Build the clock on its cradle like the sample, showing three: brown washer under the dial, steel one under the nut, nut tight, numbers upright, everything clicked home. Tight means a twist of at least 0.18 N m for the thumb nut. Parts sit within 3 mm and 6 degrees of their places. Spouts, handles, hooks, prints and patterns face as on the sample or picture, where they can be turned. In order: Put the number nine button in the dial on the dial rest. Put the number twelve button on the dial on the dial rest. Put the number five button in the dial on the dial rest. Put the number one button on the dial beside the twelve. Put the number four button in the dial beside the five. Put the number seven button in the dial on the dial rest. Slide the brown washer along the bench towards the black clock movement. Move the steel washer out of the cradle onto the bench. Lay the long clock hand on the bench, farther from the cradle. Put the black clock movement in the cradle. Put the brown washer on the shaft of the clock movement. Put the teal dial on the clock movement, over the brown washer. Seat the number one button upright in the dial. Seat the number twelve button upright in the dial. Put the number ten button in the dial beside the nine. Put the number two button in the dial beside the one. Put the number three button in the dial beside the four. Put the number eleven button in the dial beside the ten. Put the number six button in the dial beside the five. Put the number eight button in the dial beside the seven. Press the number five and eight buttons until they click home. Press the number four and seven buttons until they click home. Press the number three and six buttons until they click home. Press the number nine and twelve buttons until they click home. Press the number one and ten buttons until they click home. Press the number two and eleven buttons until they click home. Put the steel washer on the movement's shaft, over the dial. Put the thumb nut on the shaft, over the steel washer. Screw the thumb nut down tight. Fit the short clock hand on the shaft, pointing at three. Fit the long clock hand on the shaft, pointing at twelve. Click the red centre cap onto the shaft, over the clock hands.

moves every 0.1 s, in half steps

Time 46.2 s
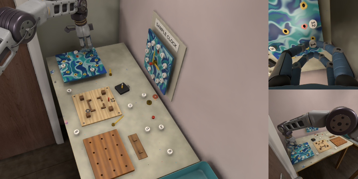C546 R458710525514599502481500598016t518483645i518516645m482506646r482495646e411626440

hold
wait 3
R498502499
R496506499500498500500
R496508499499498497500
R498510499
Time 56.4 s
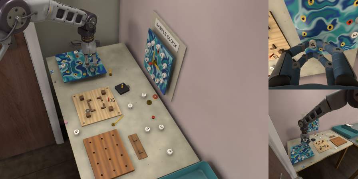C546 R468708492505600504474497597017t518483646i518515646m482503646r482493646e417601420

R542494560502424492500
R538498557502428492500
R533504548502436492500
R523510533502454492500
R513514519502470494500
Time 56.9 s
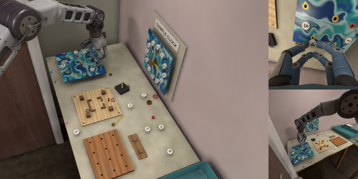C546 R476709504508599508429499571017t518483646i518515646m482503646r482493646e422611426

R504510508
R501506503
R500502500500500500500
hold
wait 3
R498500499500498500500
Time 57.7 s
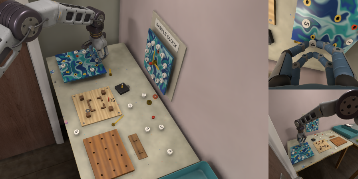C546 R477710504508599509427500568017t518483646i518515646m482503646r482493646e422612426

R495502496
R492504493500496500500
R492506493498496499500
R495508496
R499512497
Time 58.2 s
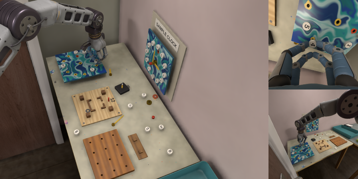C546 R475711503508599508425500566017t518483646i518515646m482503646r482493646e422611426

R501514498
R500514500
R500512500
R500512500
R500510500
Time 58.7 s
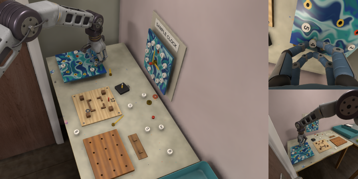C546 R475714503508599508425500566017t518483646i518515646m482503646r482493646e422613427

R500510500t500508497i500489496m500488494r500511495
R500506500t500502499i500497499m500496499r500503499
R500504500t500499500i500501500m500501500r500499500
hold
Rt500499500i500501500
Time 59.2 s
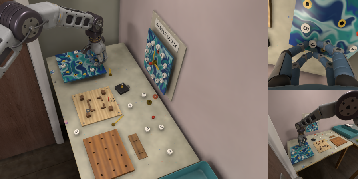C546 R475716503508599508425500566020t518481646i518517646m482505647r482491647e422613427

Rt500499500m500501500r500499500
Rt500497500i500503500m500503500r500497500
Rt500493500i500507500m500509500r500491500
Rt500494500m500512500r500488500
Rt500497500i500504500m500514500
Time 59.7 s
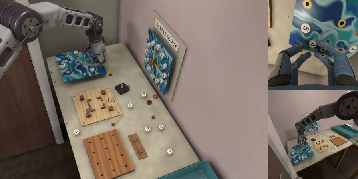C546 R475716503508599508425500566029t518476647i518521646m482510647r482486646e422613427

Rt500501500i500501500
Rt500502500i500499500r500497500
Rt500503500
hold
hold
hold
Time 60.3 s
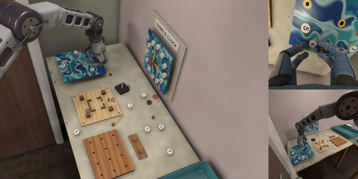C546 R475716503508599508425500566029t518477646i518523646m482522647r482478647e422613427

R500488500501502498500
R505476497501504498500
R522464484501510496500
R547466467502516494500
R574476446503522490500
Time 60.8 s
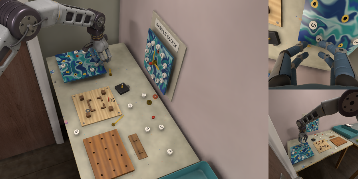C546 R481709499512599509431502572029t518477646i518523646m482522647r482477647e423610424

R596490432504524489500
R607500423504528489500
R607500423504530487500
R604502425506530487500
R604500425506530487500
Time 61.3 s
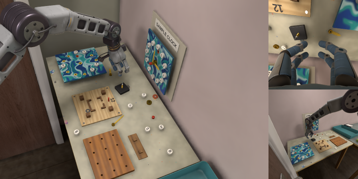C546 R507709480524597509451504587029t518477646i518523646m482522647r482477647e431607415

R607500423509530486500
R607500423509528486500
R604502426508526488500
R596506432508526490500
R577520445508522490500
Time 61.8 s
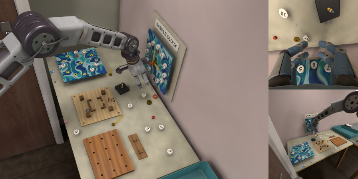C546 R533709461535593508473502596029t518477646i518523646m482522647r482477647e442609406

R553534460507518492500
R528540480504510493500
R511532491502506494500
R503520499
R500506500500502500500
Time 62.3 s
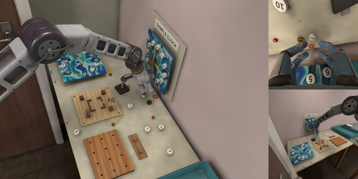C546 R538717457540591508480500598029t518477646i518523646m482522647r482477647e446613404

hold
hold
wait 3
R500512500
R501526498
R501534498
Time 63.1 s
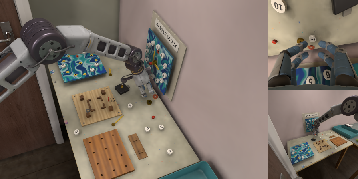C546 R538719457540591508480500598029t518477646i518523646m482522647r482477647e446615405

R501530498
R500520500
hold
hold
Rt500501500i500499500m500498500r500502500
Rt500505500i500496500m500495500r500505500
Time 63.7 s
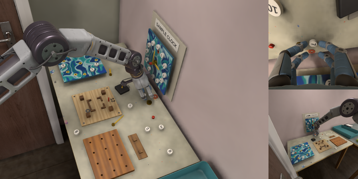C546 R538723457540591508480500598028t518478646i518522646m482521647r482478647e447617405

R500502500m500495500
Rt500505500i500496500m500494500r500505500
Rt500504500i500496500r500505500
Ri500496500
Rt500502499i500497499m500496499r500503499
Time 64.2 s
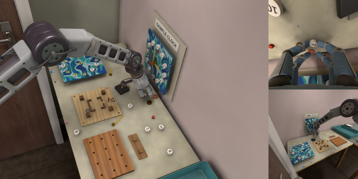C546 R538723457540591508480500598019t518483647i518519647m482515647r482485647e447617405

Rt500506497i500490496m500491496r500508496
Rt500510496i500485494m500485494r500513494
Rt500511496i500484494m500487494r500512495
Rt500512496i500484494m500491496r500509497
hold
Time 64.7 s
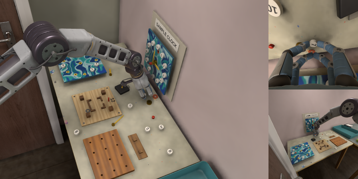C546 R538723457540591508480500598016t518485646i518517646m482505643r482493643e447617405

hold
hold
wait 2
R500488500
R494476498500498500500
R474468489500496500500
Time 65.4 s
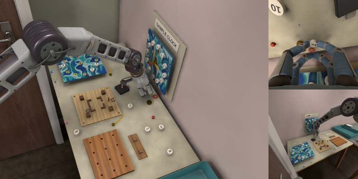C546 R537720457540591508479500598016t518485646i518517646m482505643r482494643e447615405

R446468478500494500500
R414472479500492500500
R392476490499490502500
R380482514499488502500
R380484533499488502500
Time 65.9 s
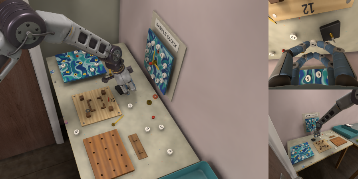C546 R514714456539591512471500596016t518485646i518517646m482505643r482494643e434598402

R383484544499488502500
R386484547499488502500
R383484548499488502500
R383486548499488502500
R383484548500488500500
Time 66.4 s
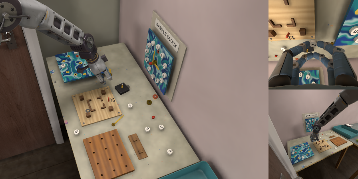C546 R485710468537592515461500592016t518485646i518517646m482505643r482494643e419589405

R384484547500488500500
R383486548499490502500
R388486548499490502500
R400490543499492502500
R416494532502492501500
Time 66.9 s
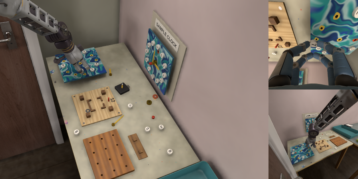C546 R458707480535592518454500589016t518485646i518517646m482505643r482494643e404584408

R445508522
R469512511
R490514505
hold
hold
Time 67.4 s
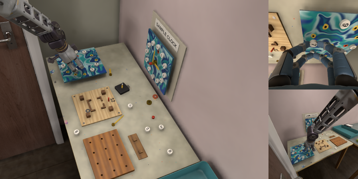C546 R452709482535592520453499588016t518485646i518517646m482505643r482494643e400584410

hold
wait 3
R498502499497498501500
R498506499496494501500
R497508501496494501500
R497510501
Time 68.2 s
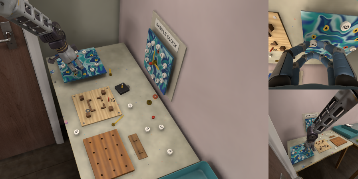C546 R451710482534592519450501587016t518485646i518517646m482505643r482494643e401585411

R498512499
R500514500
R500512500
R500512500
R500512500
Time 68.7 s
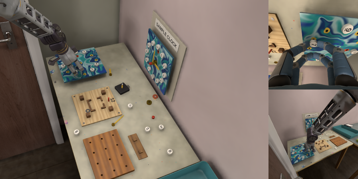C546 R451713482534592518450501587016t518485646i518517646m482505643r482494643e401586413

R500512500
R500508500t500506498i500492498m500496499r500504499
R500506500t500499500i500499500m500499500r500501500
Ri500501500m500501500r500499500
hold
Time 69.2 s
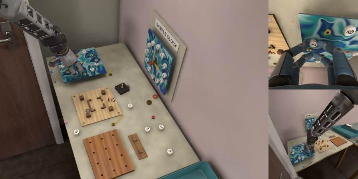C546 R451715482534592518450501586019t518483647i518518646m482507644r482493644e402587414

Rt500499500i500501500m500501500r500499500
Ri500501500m500501500r500499500
Rt500495500i500505500m500505500r500495500
Rt500493500i500507500m500511502r500489502
Rt500495500m500512502r500489502
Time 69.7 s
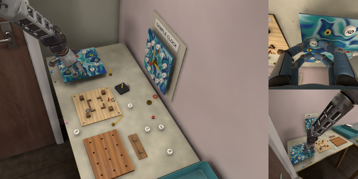C546 R451715482534592518450501586028t518479647i518523646m482511644r482488644e402587414

Rt500499500m500510502r500491502
Rr500494501
Rm500504501
Rr500498501
hold
hold
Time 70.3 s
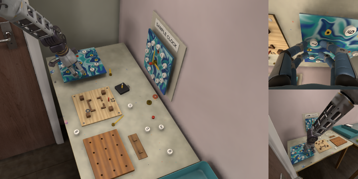C546 R451715482534592518450501586032t518477647i518526646m482522646r482478647e402587414

R500488500500504500500t500496500i500504500m500504500r500496500
R503476497498508499500t500493500i500507500m500508500r500492500
R521468486497514497500t500490500i500510500m500511500r500489500
R543472472495520496500t500489500i500511500m500512500r500488500
R562480459496526494500t500489500i500512500m500512500r500488500
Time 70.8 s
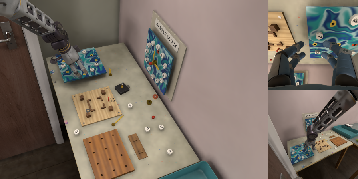C546 R457709478537592512460504591055t518466647i518537646m482534647r482466647e402585411

R570490451494530494500t500489500i500512500m500512500r500488500
R575498449494530492500t500489500i500512500m500512500r500488500
R577498449495532490500t500489500i500512500m500512500r500489500
R575498449495532488500t500489500i500512500m500512500r500489500
R575498449495532488500t500489500i500512500m500511500r500488500
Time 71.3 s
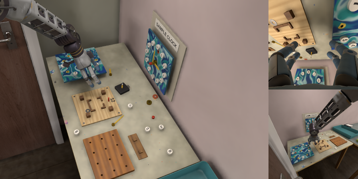C546 R476708465545589497486510599091t518448647i518555647m482552647r482449647e409587409

R575498449496532486500t500488500i500512500m500511500r500488500
R575498449497532484500t500489500i500512500m500511500r500488500
R575498449497532482500t500489500i500511500m500512500r500489500
R575500449497532482500t500490500i500510500m500512500r500489500
R575498451497532482500t500491500m500509500r500491500
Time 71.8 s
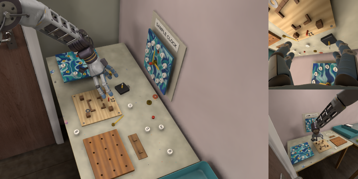C546 R495707452554582482515512598126t518430647i518573647m482571647r482430647e417591409

R575500449497530482500i500502500
R575498449500528481500r500498500
R575498449500526481500
R575498449500524481500
R579500452500520481500
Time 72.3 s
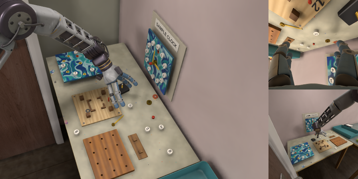C546 R514707438560573468539508592126t518426647i518574647m482573647r482426647e426597408

R583504466501516485500
R585506483501512490500
R580516505500506494500
R570524518
R550536520
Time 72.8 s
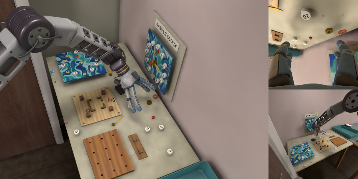C546 R533710437562570464546505589126t518426647i518574647m482573647r482426647e437608410

R530538512
R513536506
R505530504
R501518503
hold
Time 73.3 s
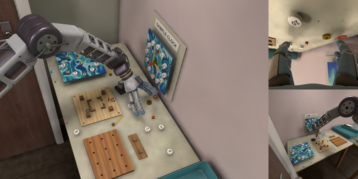C546 R536717438562569464546505589126t518426647i518574647m482573647r482426647e441615412

hold
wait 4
R502502501
R506504502
R508506502
R508506502
